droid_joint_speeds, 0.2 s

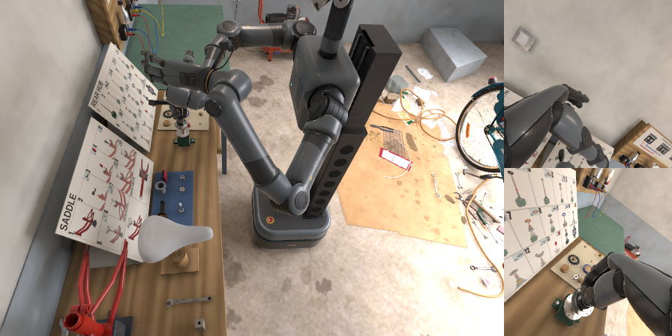R joints 91 21 -84 79 77 -113 161, 597 0 947, 8 1 -100, 8 -100 -1, 0, tips 23 47 120, 24 56 124, 6 64 125, -13 55 121. L joints 32 58 15 115 -105 57 -96, 552 169 1319, 39 -91 -16, -92 -38 -8, 96, tips 17 13 122, 29 -106 123, 6 -107 125, -18 -107 121. Torso joints 618. Base. Camera 402 877 1754, -9 -60 -79, -100 6 7

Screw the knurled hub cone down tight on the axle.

[0.12, -0.09, -0.10, -0.23, 0.28, 0.01, 0.27, 0.99, 0.000, 0.000, 0.000, 0.000, 0.000, 0.000, 0.000, -0.005, 0.001, 0.000, 0.000, 0.000, 0.02, 0.00, -0.01, -0.02, 0.00, 0.00, 0.00, 0.00, 0.000, 0.000, 0.000, 0.000, 0.000, 0.000, 0.000, 0.000, 0.000, 0.000, 0.000, 0.000, -0.004, 0.000, 0.000, 0.00]
